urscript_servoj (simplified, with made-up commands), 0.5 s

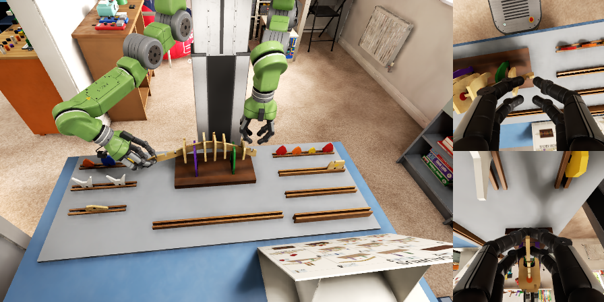R joints 34 -6 73 17 163 136 -82, 455 -291 85, 0 65 -76, -100 0 0, 0, tips 18 -5 145, 18 4 145, -18 7 146, -18 -8 146. L joints -20 -22 85 50 60 -148 -20, 457 57 175, 0 -1 -100, 18 98 -1, 13, tips 18 14 146, 18 -15 146, -18 -15 146, -18 15 146. Torso joints 756. Base. Camera 987 -115 698, -67 10 -74, 11 99 4
right: servoj([0.5986, -0.1063, 1.2783, 0.3048, 2.8455, 2.3713, -1.4275])
right: rq_move(255)
right: set_thumb([0.018, -0.005, 0.145])
right: set_index([0.018, 0.004, 0.145])
right: set_middle([-0.018, 0.007, 0.146])
right: set_ring([-0.018, -0.008, 0.146])
left: servoj([-0.3543, -0.3818, 1.4762, 0.8790, 1.0521, -2.5789, -0.3436])
left: rq_move(228)
left: set_thumb([0.018, 0.014, 0.146])
left: set_index([0.018, -0.015, 0.146])
left: set_middle([-0.018, -0.015, 0.146])
left: set_ring([-0.018, 0.015, 0.146])
set_torso([0.756])
set_base([0.000, 0.000, 0.0000])

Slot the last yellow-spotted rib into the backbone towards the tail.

right: servoj([0.5986, -0.1022, 1.2637, 0.3074, 2.8533, 2.3578, -1.4220])
right: set_thumb([0.018, 0.019, 0.131])
right: set_index([0.018, -0.029, 0.121])
right: set_middle([-0.018, -0.030, 0.120])
right: set_ring([-0.018, 0.026, 0.122])
left: servoj([-0.1587, -0.4036, 1.4368, 0.9601, 1.1042, -2.6485, -0.8362])
left: rq_move(220)
left: set_thumb([0.018, 0.016, 0.146])
left: set_index([0.018, -0.016, 0.147])
left: set_middle([-0.018, -0.017, 0.147])
left: set_ring([-0.018, 0.017, 0.146])
set_torso([0.760])
set_base([0.000, 0.000, 0.0001])
